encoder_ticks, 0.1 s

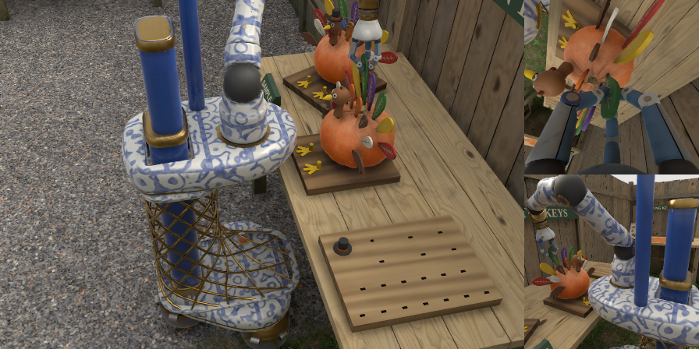R joints -78 48 -90 104 36 76 -22, 457 79 307, -1 -23 -97, 100 2 -1, 2, tips 0 -12 146, 6 4 144, -6 4 144. Torso joints 515. Base. Camera -174 -1303 1230, 16 72 -68, 98 -21 0
1166,2596,1024,3230,2461,2915,1800,2,0,-12,146,6,4,144,-6,4,144,515,0,0,2048

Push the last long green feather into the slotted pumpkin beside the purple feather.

1172,2599,1034,3242,2467,2898,1794,7,0,11,131,1,-9,137,1,-13,135,515,0,0,2048
